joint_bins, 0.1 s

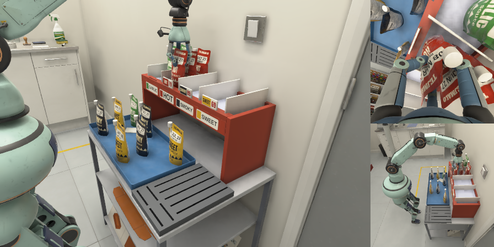R joints -6 43 62 1 70 6, 624 73 362, 0 2 -100, 100 0 0, 19, tips 0 -16 146, 15 9 146, -17 10 146. Torso joints 306. Base. Camera 57 -773 571, 52 73 -44, 82 -58 2

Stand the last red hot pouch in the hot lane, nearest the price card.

128 129 127 128 127 128 8 128 128 128 128 128 128 128 128 128 128 128 128 128
